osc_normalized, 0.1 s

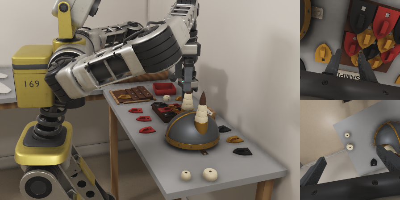R 379 -140 334, 0 0 -100, 0 100 0, 110. L 513 308 74, -1 0 -100, -20 98 0, 36. Base. Camera 146 -1084 651, 13 92 -37, 99 -13 2

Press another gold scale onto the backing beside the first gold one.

[0.000, 0.000, 0.000, 0.000, 0.000, 0.000, -1.00, 0.077, -0.084, -0.011, 0.000, 0.000, 0.000, 0.35, 0.000, 0.000, 0.000]
